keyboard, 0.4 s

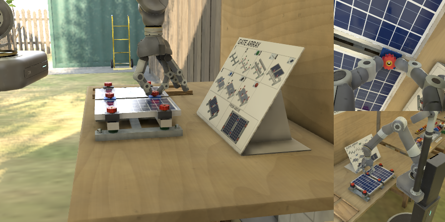R -43 248 1283, 0 100 0, 88 0 48, 19, tips 0 -23 175, 30 105 172, 0 20 177, -30 103 173. Base. Camera 348, 0 25 97, 100 1 0

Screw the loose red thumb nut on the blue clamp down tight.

> d1 f1 s1 e47 x14 index 0 -6 3 ring 0 -4 1
